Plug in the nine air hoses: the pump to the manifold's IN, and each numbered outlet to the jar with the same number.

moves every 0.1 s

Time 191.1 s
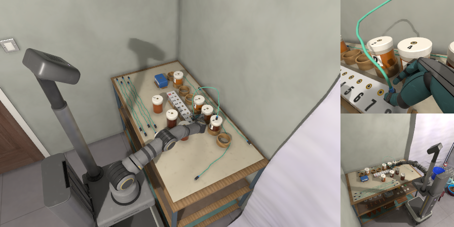C547 R541775499450561561581508558012t513522604i513556606m506537559e493713405

R500499499t499505500i500494499
Ri500494500
Rt500504500i501494500m500500501
Rt500504500
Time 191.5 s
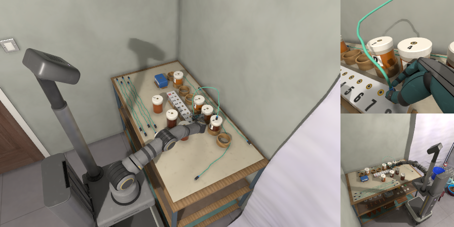C547 R541775499450561561581508558004t513526604i513549606m505536563e493713405

Rt500504500i501494500
Rt500499500i501494500
hold
Rt500508498i501493497m500500499
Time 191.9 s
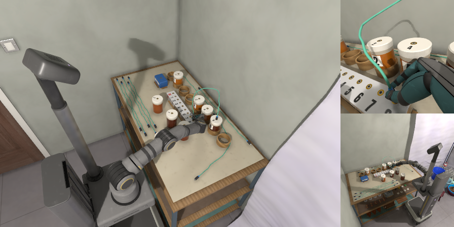C547 R541775499450561561581508558003t513525605i514545606m505536563e493713405

Rt501517495i502488494m500500497
Rt502518494
Rt501513496m500500497
Rm500500497
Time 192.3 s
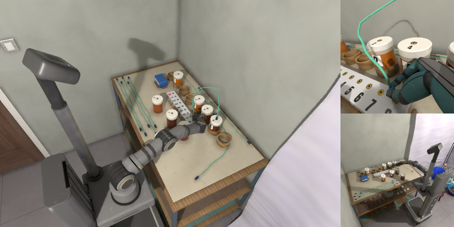C547 R541775499450561561581508558000t513529604i514545605m505536559e493713405

hold
Rm500500497
hold
R500500500
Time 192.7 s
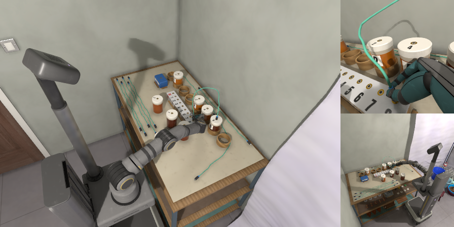C547 R541775499450561561581508558000t513529604i514545605m505537556e493713405

R499502499m500500498
R498505498
R497508497t501513496i502487495m500500498
R497511497t501515495i502485494m500501498
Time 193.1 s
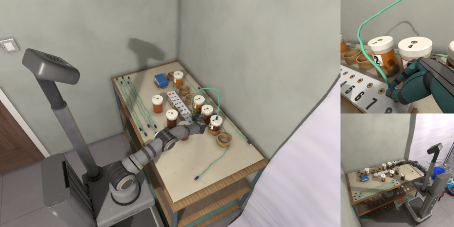C547 R540776499450561562581507558000t515529604i516545605m505537554e493713405

R497514498t501518493i502483492
R497516499t500520492i501480490
R498517498t501523490i503478488
R498517496t502525489i504476487
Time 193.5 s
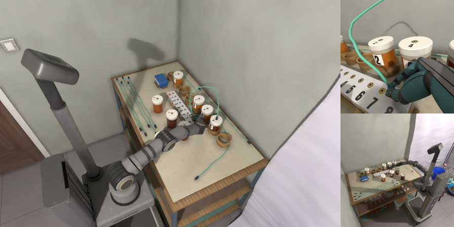C547 R540776499450560563581506558000t515529604i515544605m505538553e493713404

R500516496t501525489
R501516496
R502516498
R502515499
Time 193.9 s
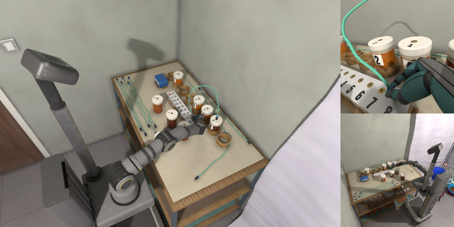C547 R540776499450560563581506558000t514527605i515542604m505538553e493713404

R500511499
R499507498
R498504498
R499503499
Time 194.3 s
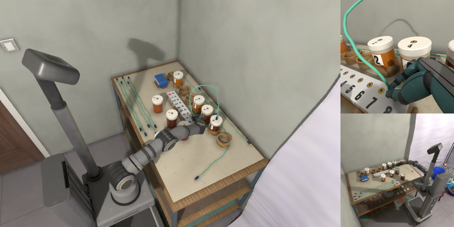C547 R540775499450561562581507558000t513528605i515543605m505538553e493712404

R499503499
hold
hold
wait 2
R500503499500500500500t503524490i504480490
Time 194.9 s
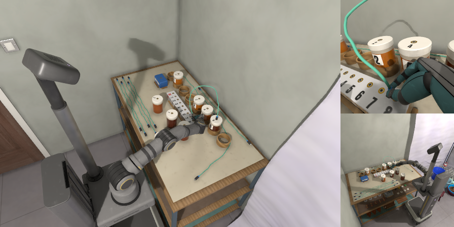C547 R540775499450561562581507558000t513528605i514543605m505538553e493712404

R500501500t501512495i501493496m500499504
R500501500500500501500t500498499i499509500m500498505
R500501499t500493500i498515501m500499505
R502499496t500491500i498516500m500500503
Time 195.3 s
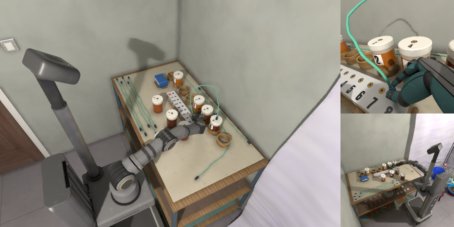C547 R540776499450561562581508558007t513525604i513552605m505536558e493712404

R505495493i499514500m500500502
R509487489t500497500i500504500m500500502
R512480485i500499500m500500502e500485495
R512470481m500500503
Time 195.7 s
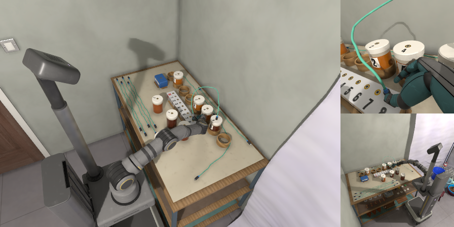C547 R543771495450560562581508558015t512520604i513560605m505536560e494709403

R511459478i500498500m500500502
R505450478
R501446479m500501501
R497450484
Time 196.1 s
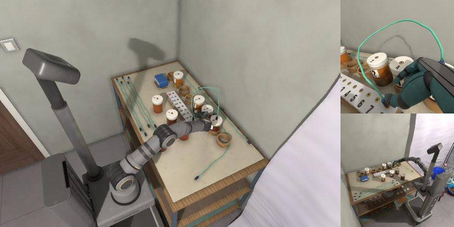C547 R545755488450560562581508558015t512520604i513559605m505536562e492696398

R496459487
R497474492
hold
hold
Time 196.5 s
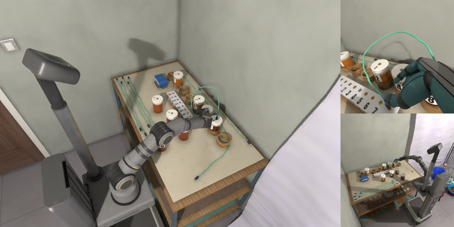C547 R544746485450561562581508558015t512520604i513559605m505537562e489688396

hold
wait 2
R501510502501500499500
R501522506502500497500
R501539511503500495500
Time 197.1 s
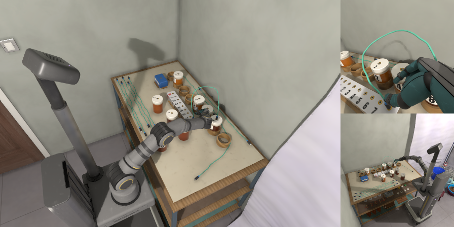C547 R544749486450561562581507558015t512520604i513559605m505537562e490690396

R501549515504500495500
R498553518503500496500
R494550521
R490540522
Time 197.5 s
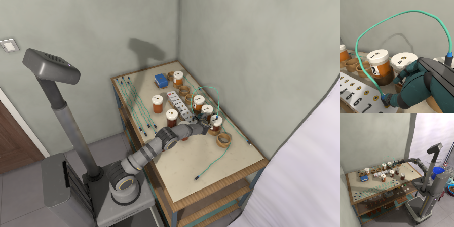C547 R543766492453561564581501559015t512520604i513558605m505537562e494702399

R489530520501501499500
R491519515
R493511510
hold
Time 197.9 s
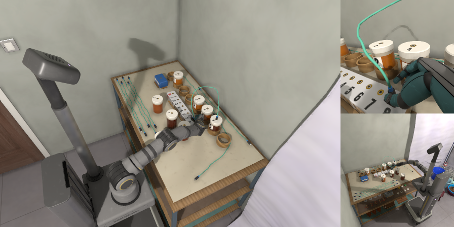C547 R540775498454561565581500558015t512520604i513558605m505537562e494710402

hold
hold
Rt500502500i500498500
Rt500504500i500496500
hold
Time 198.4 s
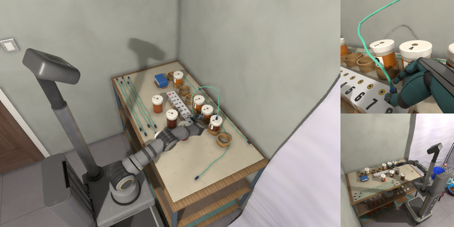C547 R539775499454561565581500558012t513522604i513556605m505537562e494710402

Rt500504500i500496500
Rt500503500i500496500
Rt500503500i500496500
Rt500503500i500496500
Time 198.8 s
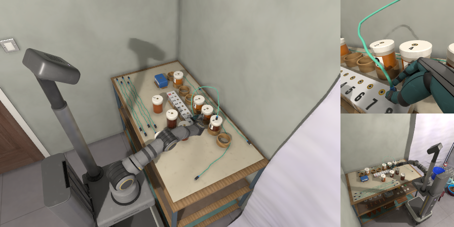C547 R540775499454561565581500558006t513526604i513552605m505537562e494710402

Rt500503500i501495500
Rt500503500i501495500
Rt500504500i501495500
Rt500499500i500499500
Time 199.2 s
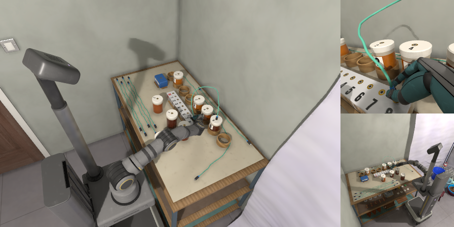C547 R540775499454561565581500558002t513528605i514548606m505537563e494710402

Rt501507498i501493497m500500499
Rt501511496i502489495m500500497
hold
Rt500511497m500500497
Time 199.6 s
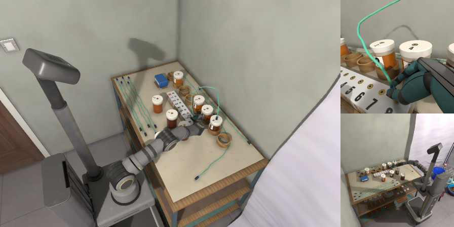C547 R539775499454561565581500558000t513530604i515546605m505537560e494710402

Ri501490497m500500497
hold
Ri501490496m500500497
hold
Rt501511496i502489495m500500497
hold
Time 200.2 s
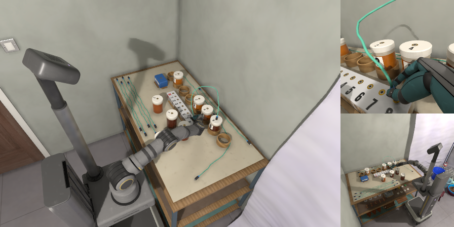C547 R539775499454561565581500558000t513530604i514546605m505537555e494710402

hold
Ri501489496m500501498
R501502499
R501504499
R501508498
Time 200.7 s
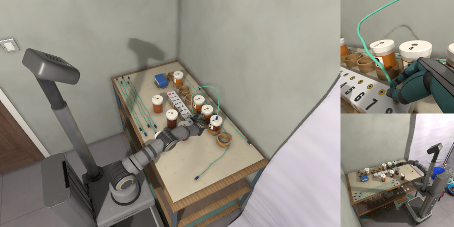C547 R540775499454561565581499558000t514530604i514546605m505538553e494710402

R501511498t500514495i502486494
R500514499t501516494i503484493
R499516500t501519493i504482492
R498514499t501521491i504480490e498506504
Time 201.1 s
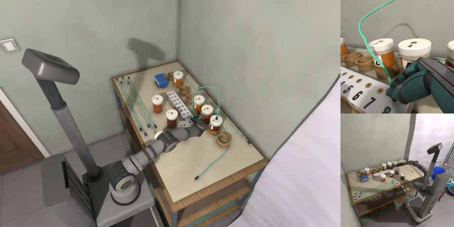C547 R540777499454560566582498558000t515530604i514545605m505538553e494712402

R497512498t501523490i505478489
R498512497t501524489i505477488
R500512498
R500512499
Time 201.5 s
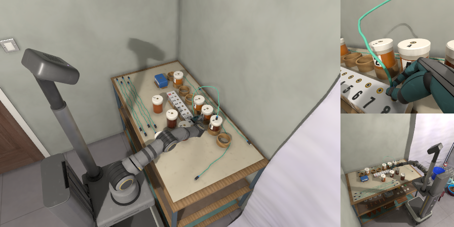C547 R540777499455560566582498558000t515530604i514545605m505538553e494712403

R500511501
R499507500
R498503500
R498500499
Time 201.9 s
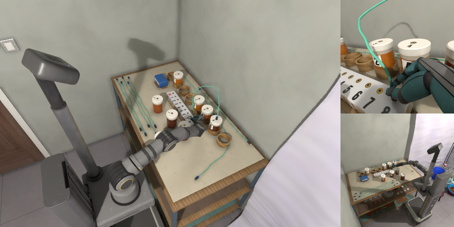C547 R540777499454560565582499558000t515530604i514545605m505538553e494712403

R498499499
hold
hold
R499500499
hold
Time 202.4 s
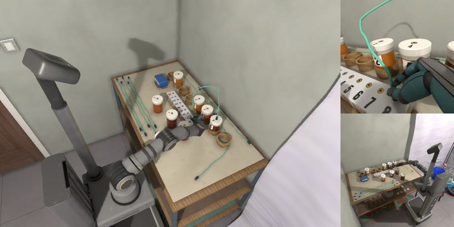C547 R540776499454561565581499558000t513531604i514546605m505538553e494711403

R500500499
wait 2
Rt501516494i503484493m500500501
R501501500t500501499i500500499m500499503
Rt499491501i499511500m500499508
R501500499t499489501i499513500m500499505
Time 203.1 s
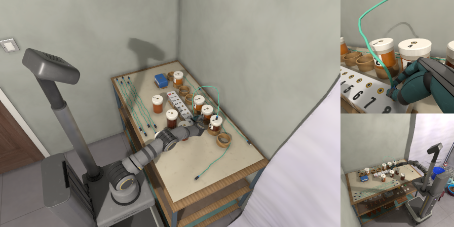C547 R540777499454561565581500558004t513528604i513550605m505537558e494711403

R502498497t499488500i499513500
R504493494t499493500i499507500m500500502
R507487489t500498500i500501500
R510481484t500501500
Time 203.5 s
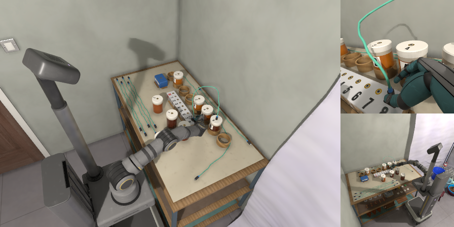C547 R541774497454561565581500558017t512519604i513560605m505537560e494710402

R512470479m500500502
R510460476
R504450477
R499446480
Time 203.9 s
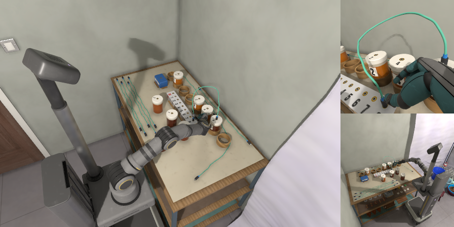C547 R544761489455561565582499558015t512520604i513559605m506537562e494699398

R496450484
R496458487
R497474492
hold
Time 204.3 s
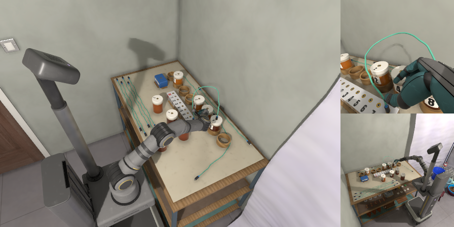C547 R543747485455561565582499558015t512520604i513559605m506537562e490687393

hold
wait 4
Rt500497501i499504501
Rt500488502i499514502
Rt500477501i500524500
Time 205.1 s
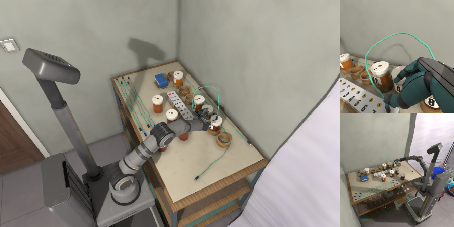C547 R543747485454561565581500558020t512517605i512563606m506537562e490687393

Rt501473499i501525498
Rt501479497i501518497
hold
hold
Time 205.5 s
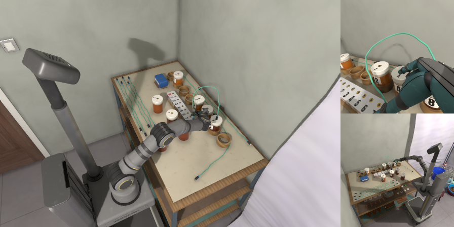C547 R543747485454561565581500558059t513491604i513588604m505537562e490687393

hold
R500500499
R501504496499502501500
R503516489495507504500
R505532478489515509500
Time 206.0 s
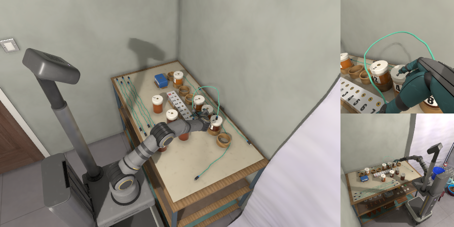C547 R543749484455561565583502556061t513489603i513589604m505537562e490686393

R506550463483525513500e495492498
R505564446478534515500e493489496
R502572426475542514500e493487494
R498571408474547511500e490485494
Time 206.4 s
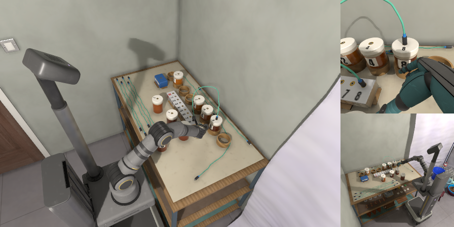C547 R545769468467570564594526521061t513489603i513589604m505537562e488683392

R492564394474549506500e489484494
R486551385476549499500e488484494
R481534384479546493500e487484495
R477518391484540487500e487485497
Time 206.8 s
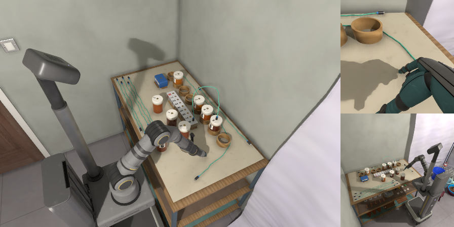C547 R543789430500585552587525459061t513489603i513589604m505537562e485678388

R476505405487533485500e488488497
R477498422491525485500e491491498
R482493442494518487500i499500500
R487492461497512490500
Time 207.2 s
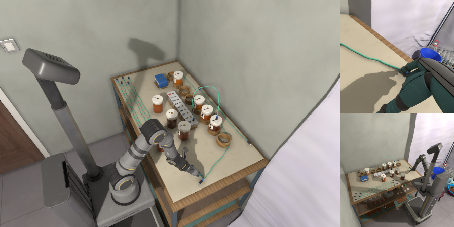C547 R536789401531588537571505430061t513489603i513589604m505537562e481674387

R493495480
hold
R500500498
R500500499
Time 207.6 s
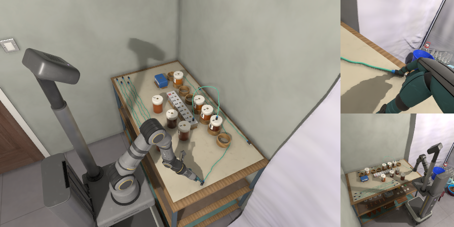C547 R535788396537587534567501426061t513489603i513589604m505537562e481673387

hold
Rt499501500i500499500
R502500499t499506501i500494501
R504500497500499500500t500510500i500490498
R508501494500498499500t500512495i500486490
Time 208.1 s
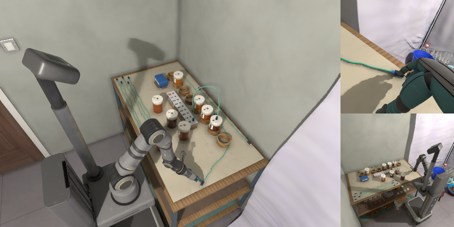C547 R535788395537587534567500426050t513496604i513580604m505537562e481673386

R511501491500497499500t500514488i500486487
R513501490500496500500t500511487i500489489
R513501489500496500500t500510491i501490495
R513501490500496500500t501511496i501490499
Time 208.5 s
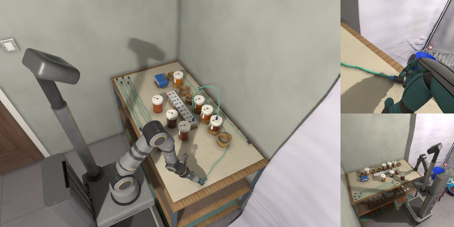C547 R539788392535587535571500429028t513511592i513565592m505537562e483674384

R513501489499496500500t501510499i501495500
R514501489500496500500t501505499i501495500
R514502489500496500500
R511505491500496500500
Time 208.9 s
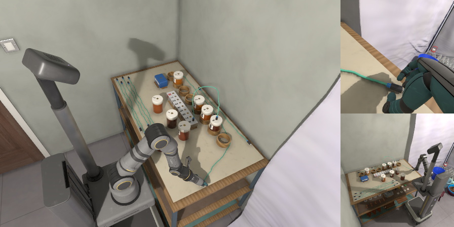C547 R544789388534587537574500433018t514518590i514559592m505537562e485675381

R508509494i500499500
R504511496t500501500
R502511498t500502500
R501509499t499500500i500499500
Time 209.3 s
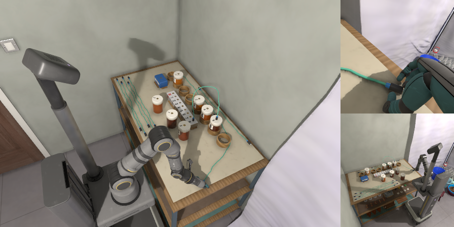C547 R545792387533587537575500434016t514519590i514558592m505537562e489677381

R501506500t500504499i501494498m500500499
R501505500t500502500i499500500m499500500
R500506500i499501500m500500501
R500506500i499503501
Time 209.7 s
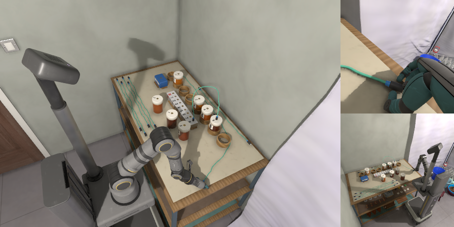C547 R545794387533587537575499434014t514521590i514557591m505537561e490679381

R500505501
Rt500502500i500497500
Rt501504500i501495500
hold
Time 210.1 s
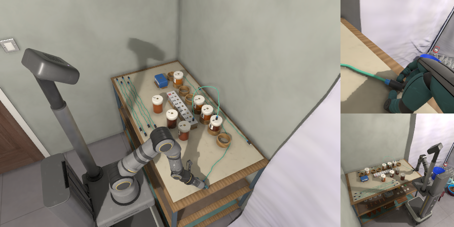C547 R545794387533587537575499434011t515522590i515555591m506536561e490679381

Rt500504501i500495501
Ri500495501
Rt499503500i500495500
Ri501495500
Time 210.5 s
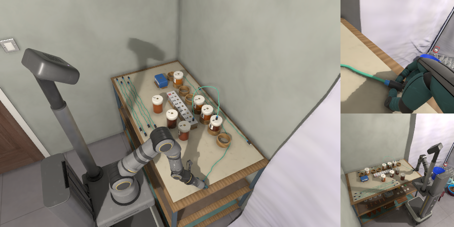C547 R545794387533587537575499434006t515525590i515550592m506536561e490679381

Rt500504500i501495500
Rt499499500i500499500
Rt500506497i501493496m499500500
Rt501513493i502488491m500500498
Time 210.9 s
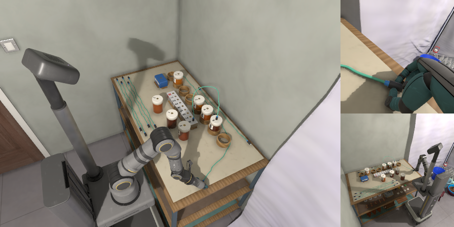C547 R545794387533587537575499434004t515526590i515548591m505536560e490680381

Rt502518491i504484489m500500497
Ri503486491
Ri502485491m500500497
hold
Rm500500497
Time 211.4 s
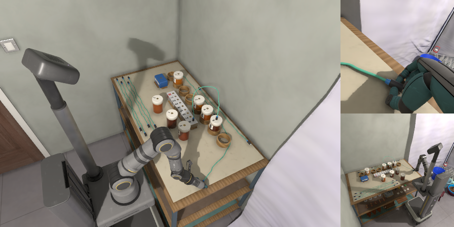C547 R545795387533587537575500434002t516527589i516547590m505537556e490680381

hold
hold
Rm500501498
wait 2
R500498499500499500500
R499492498501498501500
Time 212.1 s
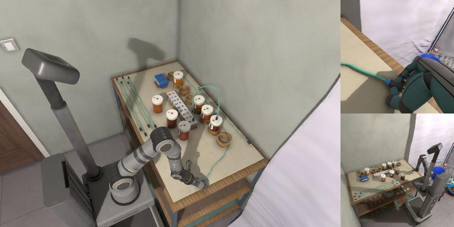C547 R545795387533587537575500434003t516527589i516547590m505537553e490680381

R495481494502495503500
R490470491503492506500t501513494i503488494m500501499
R485463487504488508500t500508496i501492496
R482461485505486510500i501493497
